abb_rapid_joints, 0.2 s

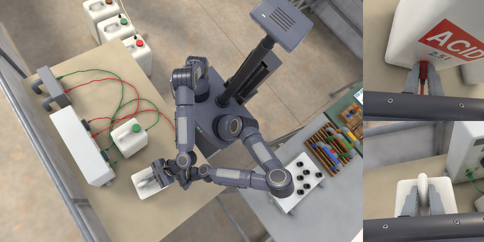R joints -42 58 10 68 102 -61 92, 602 143 218, 77 -11 -63, -15 -99 -1, 16. L joints 50 39 45 125 9 -10 147, 493 165 68, 62 -46 -63, -13 -85 50, 13. Torso joints 522. Base. Camera 650 205 1238, -31 -19 -93, -80 58 15
T_ROB_R: MoveAbsJ [-41.6,57.7,9.9,68.4,101.7,-60.9,91.7], vmax, fine, tool0;
T_ROB_R: g_MoveTo 15.9;
T_ROB_L: MoveAbsJ [50.3,39.0,45.5,125.5,8.8,-9.7,146.6], vmax, fine, tool0;
T_ROB_L: g_MoveTo 13.0;
Set_torso [522.0];
Set_base [0.0,0.0,0.0];

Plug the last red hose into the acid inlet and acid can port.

T_ROB_R: MoveAbsJ [-41.4,57.0,11.0,68.4,102.9,-61.1,89.8], vmax, fine, tool0;
T_ROB_R: g_MoveTo 0.4;
T_ROB_L: MoveAbsJ [52.0,39.0,46.7,126.4,8.1,-10.2,146.3], vmax, fine, tool0;
T_ROB_L: g_MoveTo 0.0;
Set_base [-0.2,0.2,0.0];
